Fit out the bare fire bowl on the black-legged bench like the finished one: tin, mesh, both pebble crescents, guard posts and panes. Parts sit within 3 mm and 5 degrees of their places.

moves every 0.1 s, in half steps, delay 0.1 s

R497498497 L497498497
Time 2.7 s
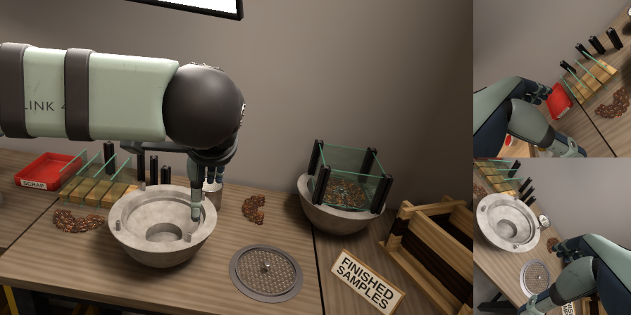C528 R491574356500600499505501600081t513490603i518589604m503590605r489590602e435523308 L393577409500600499495499400081t513510603i518411604m503411605r489410602e349535329

R498498499
R503502503500498497500
R508508509497496495500e509502505
R514516517494494492500e513504506
R520522525494492489500e519506509
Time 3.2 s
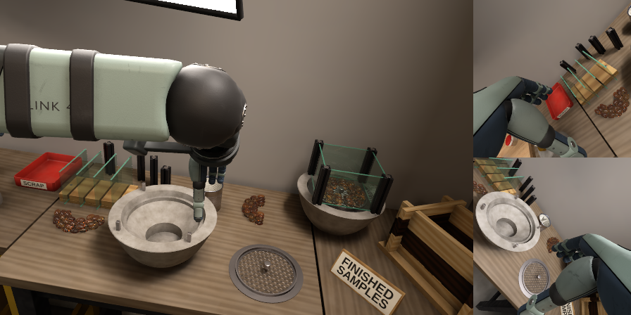C528 R492575356501600499504501600081t513490603i518589604m503590605r489590602e436523308 L393577409500600499495499400081t513510603i518411604m503411605r489410602e349535329

R525528535491488487500e524506512
R529532543490486484500e529508515
R531534550490484481500e531510516
R528536556490482481500e535514517
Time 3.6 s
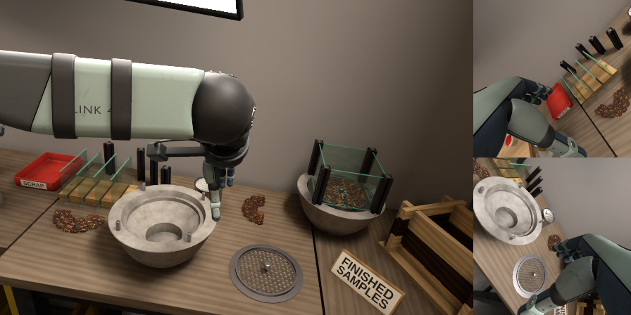C528 R498581364511599492496508600081t513490603i518589604m503590605r489590602e441524310 L393577409500600499495499400081t513510603i518411604m503411605r489410602e349535329

R525534563491480479500e538516517
R521532568491480479500e538518517
R515528571493480481500e541520517
R510522572496480483500e542522518
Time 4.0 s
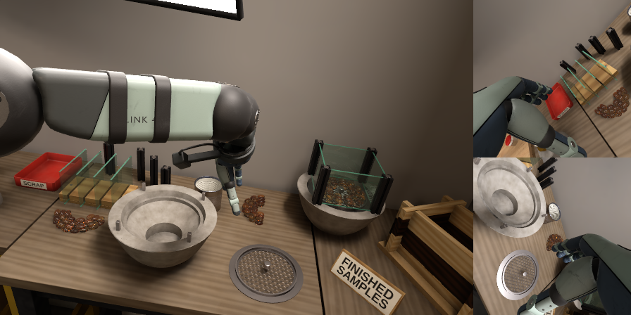C528 R505589378526596487484517597081t513490603i518589604m503590605r489590602e449527313 L393577409500600499495499400081t513510603i518411604m503411605r489410602e349535329

R504514569499482486500e542522515
R498508564500484487500e542524515
R493502557501486493500e542526513
R488494548503490497500e542528513
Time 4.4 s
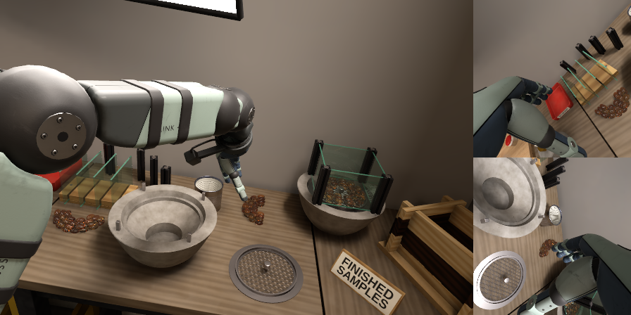C528 R507593393537592490472522594081t513490603i518589604m503590605r489590602e458532316 L393577409500600499495499400081t513510603i518411604m503411605r489410602e349535329

R486488538502492501500e542528510
R483486525502494507500e539530510
R483482514502494510500e537528509
R482482503501496514500e534528506
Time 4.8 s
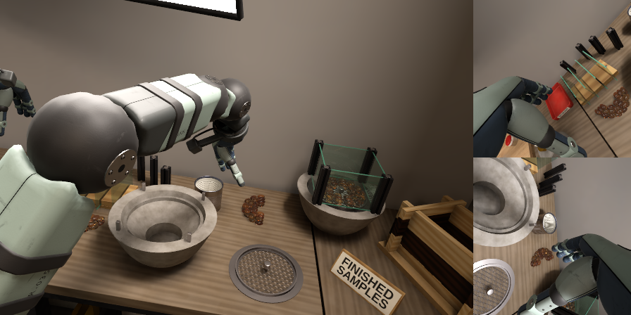C528 R504591402536593493466520592081t513490603i518589604m503590605r489590602e466537318 L393577409500600499495499400081t513510603i518411604m503411605r489410602e349535329

R481480494503496518500e533526505
R482480487503496521500e529526504
R482482481502496523500e526524504
R484484478502498523500e523522504
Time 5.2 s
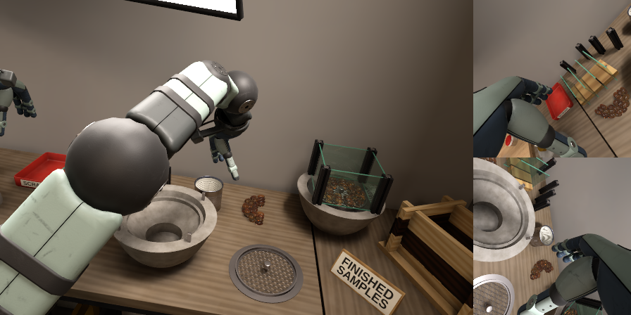C528 R500587403524597496460513591081t513490603i518589604m503590605r489590602e474542317 L393577409500600499495499400081t513510603i518411604m503411605r489410602e349535329

R484484478503498521500e520520501 L497500497
R484486478503496521500e516518503
R486488480503496518500e513514503
R489490482501498514500e507512504
